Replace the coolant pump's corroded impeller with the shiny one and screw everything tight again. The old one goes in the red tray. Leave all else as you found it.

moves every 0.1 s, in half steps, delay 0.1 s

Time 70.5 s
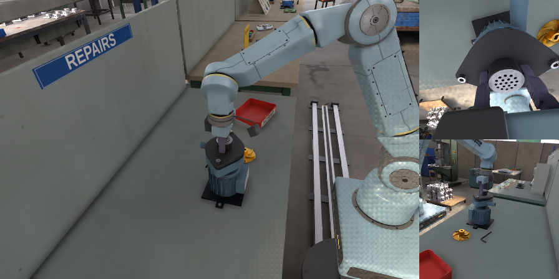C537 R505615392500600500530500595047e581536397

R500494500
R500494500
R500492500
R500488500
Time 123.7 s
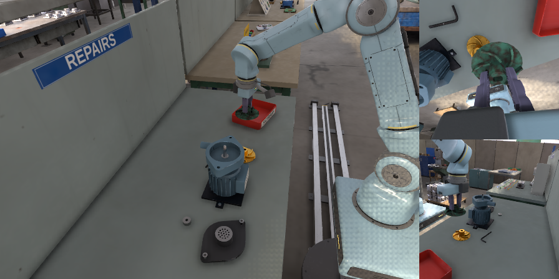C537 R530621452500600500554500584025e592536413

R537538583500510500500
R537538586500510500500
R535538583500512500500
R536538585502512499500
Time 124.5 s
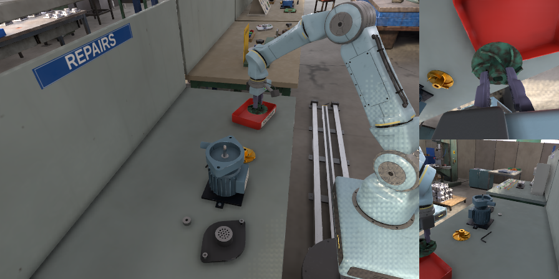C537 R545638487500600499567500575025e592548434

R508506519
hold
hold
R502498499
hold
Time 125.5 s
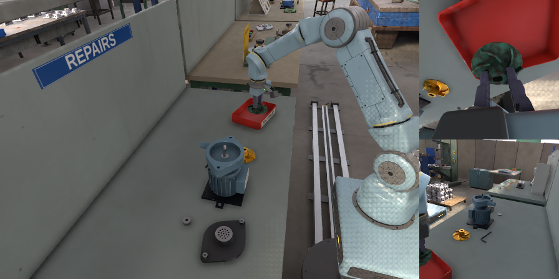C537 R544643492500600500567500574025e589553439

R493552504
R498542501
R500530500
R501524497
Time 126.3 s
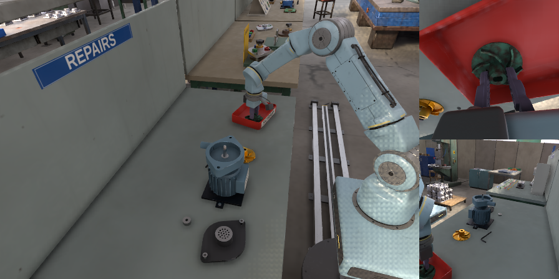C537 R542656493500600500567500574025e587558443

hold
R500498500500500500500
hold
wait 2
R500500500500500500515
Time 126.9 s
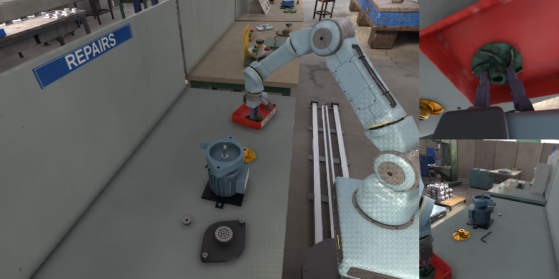C537 R542656493500600500567500574025e587558443

hold
hold
hold
hold
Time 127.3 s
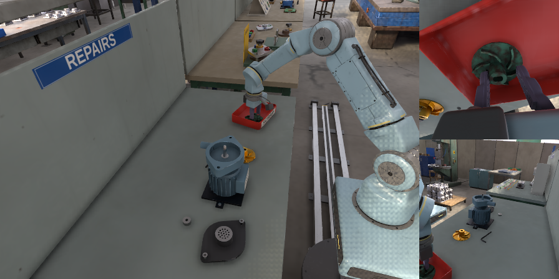C537 R542656493500600500567500574040e587558443

hold
R499494498
R498476497
R494458487500494500500
R493448471500480500500
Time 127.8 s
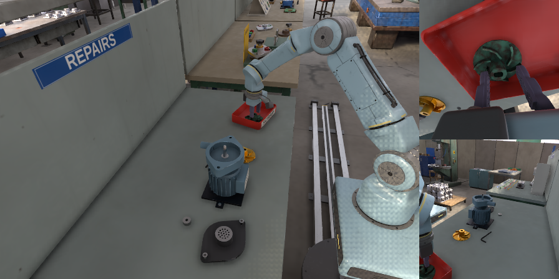C537 R542651491500600500566500575040e588556441

R492450452500460500497
R488458429500436500500
R484466409500420500500
R485474404500414500500
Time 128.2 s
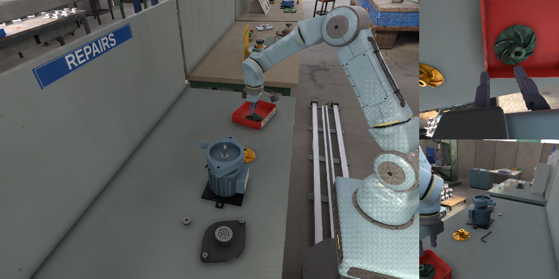C537 R539641477500600500527500596037e592547433

R487480402500412500500
R485488404500410500500
R485498406500410500500
R483508407500410500500
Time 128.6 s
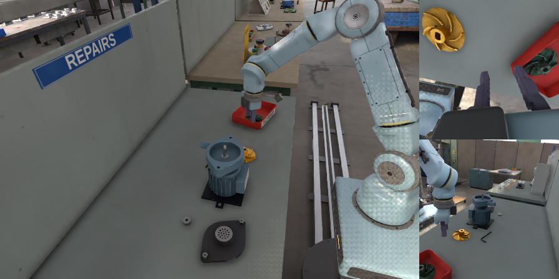C537 R536639455500600500460500592037e595541426

R483514410500412500500
R484518416498418501500e497500499
R486520425498426501500
R487516446500444500500
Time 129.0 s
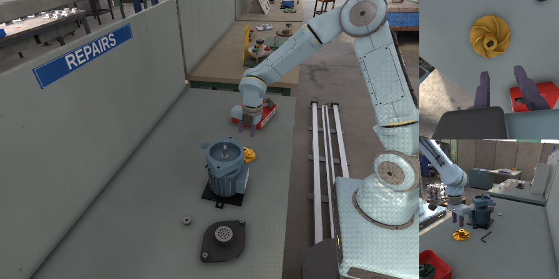C537 R532643437500600500413500550037e594540424

R490510463500464500500
R496504483500484500500
hold
hold
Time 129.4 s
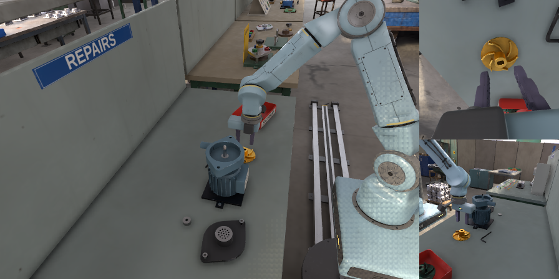C537 R531644432500600500406500534037e592541424

R501522509498502501500
R500544514498504501500
R502546513
R502538506
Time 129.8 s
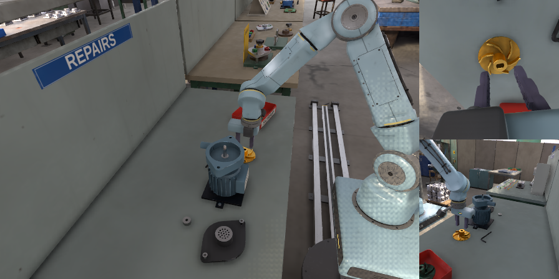C537 R531651435500600499407500536037e590544428

R501534504
R499532503
R494518502
R491506501
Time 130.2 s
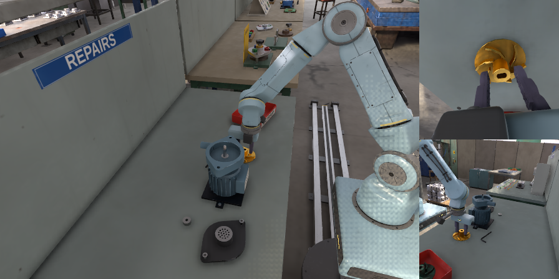C537 R531657435500600499407500536037e586547430

R495500503
hold
hold
R500500500500502500474
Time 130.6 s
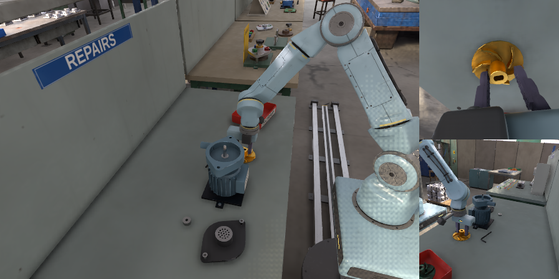C537 R530657436500600499407500536037e586548430

hold
hold
hold
hold
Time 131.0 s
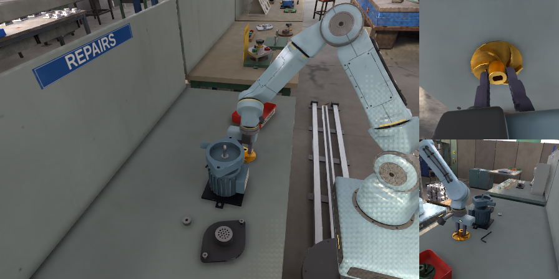C537 R530657436500600499407500537025e586548430

hold
R500498500
R500486500
R498472501
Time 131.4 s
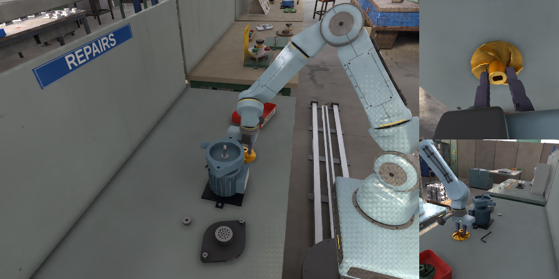C537 R530656436500600499407500537025e586547430

R500470500
R499474498
R499484498
hold
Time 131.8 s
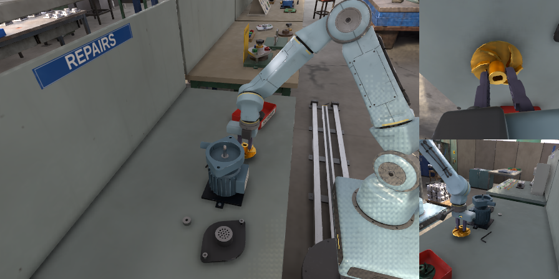C537 R530651435500600499407500537025e589545428

hold
R498474497500512500500
R496446491500526500500
R493422486501538502500
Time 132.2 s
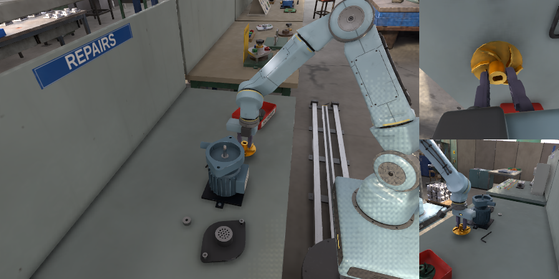C537 R530647435500600499410500543025e589544427

R492410484500546500500
R490404482499550498500
R488404482499552498500
R485402478500554500500
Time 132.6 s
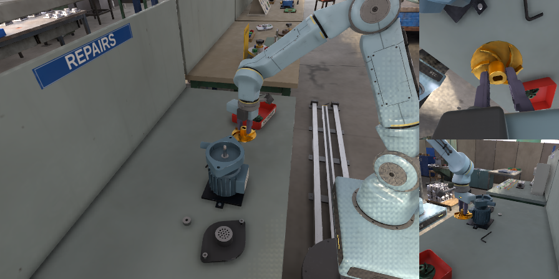C537 R527625431500600500434500575025e596534413

R481408469500556500500
R471426454499560498500
R462446437499560498500
R454470422502556499500e477502477
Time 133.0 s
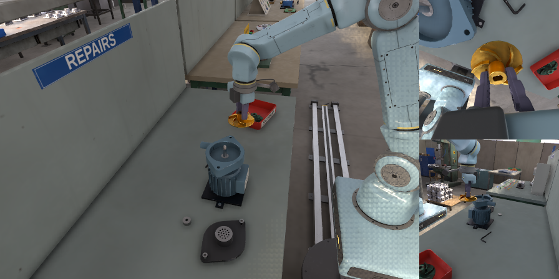C537 R521609421500600500474500596025e596531403

R452488414502554499500
R449498414499554498500
R453500416497550499500
R459500429500542500500
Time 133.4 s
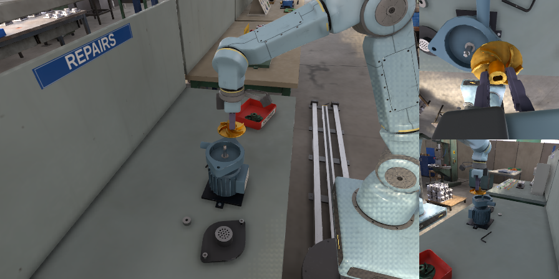C537 R510607402500600500513500599025e588533399

R469500446500532500500
R481508469500520500500
R493514486500510500500
R499512496
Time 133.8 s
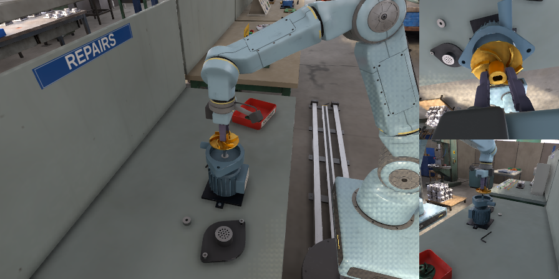C537 R506609394500600500530500595025e583535396

hold
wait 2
R500500500
R500506500
R502510499
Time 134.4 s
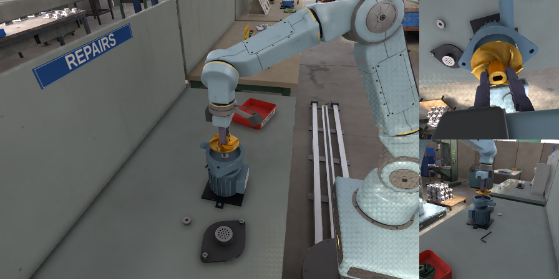C537 R506610394500600500530500595025e583535397

R502510499
R503508501
R501508502
R500508500
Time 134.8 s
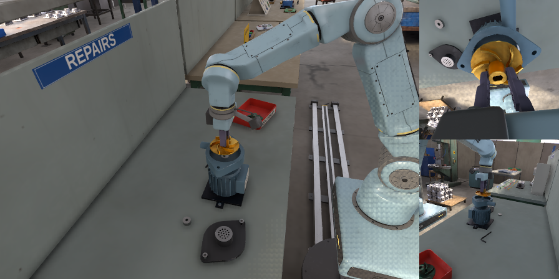C537 R506613394500600500530500595025e582535397

R500510500
R500510500
R500508500
R500510500
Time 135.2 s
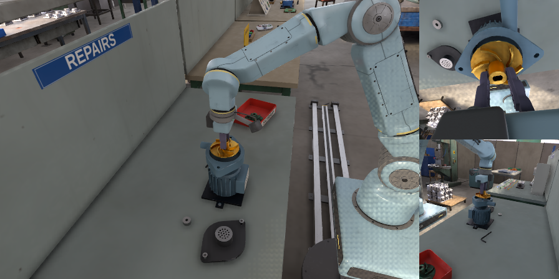C537 R506615394500600500530500595025e582535397

R500510500
R500510500
R500508500
R500508500
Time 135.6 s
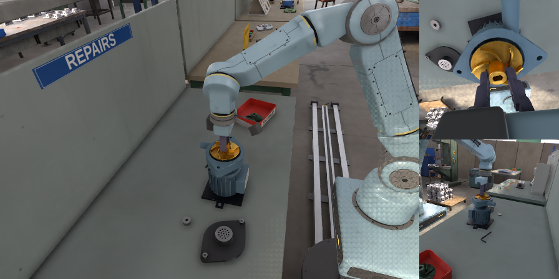C537 R506618394500600500530500595025e581536397

R500510500
R500510500
R500508500
R498508501
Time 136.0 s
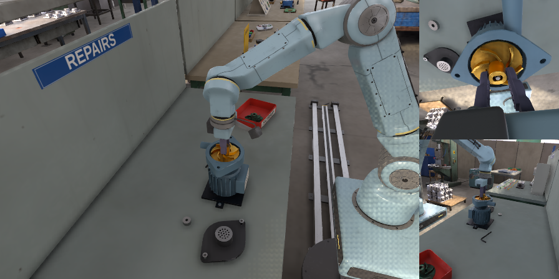C537 R506620394500600500530500595025e580536398

R498510501
R498510501
R498506501
R500498500
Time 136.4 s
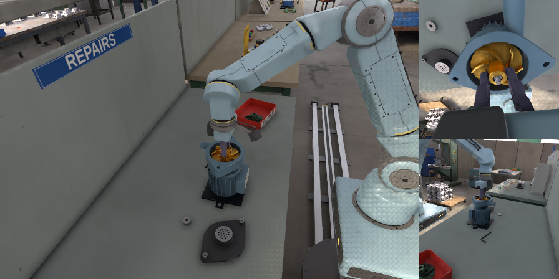C537 R506622394500600500530500595025e579537398

hold
hold
hold
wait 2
R497500499500500500513
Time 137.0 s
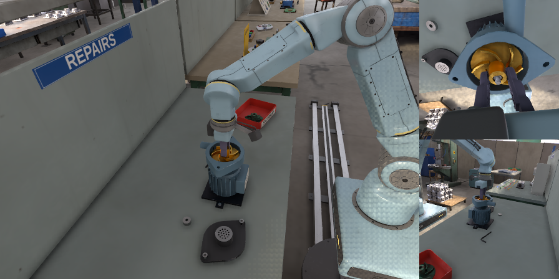C537 R506622394500600500530500595025e579537398

R498496497
R498476497
R498454494
R494448492
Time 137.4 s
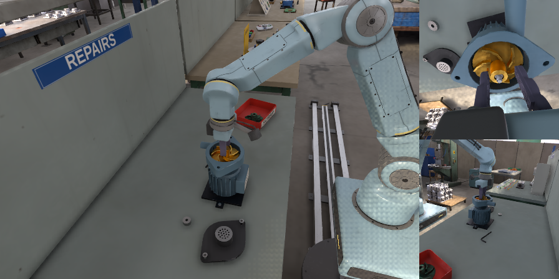C537 R506618394500600500530500595038e581536397

R485456486500504500496
R466466468500510500500
R447476447500514500500
R432490435500518500500
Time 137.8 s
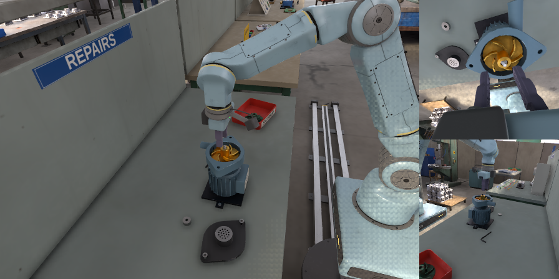C537 R500609388500600500535500594034e577537394

R426502430500520500500
R427522431500522500500
R432542435498524501500
R447568451498524501500
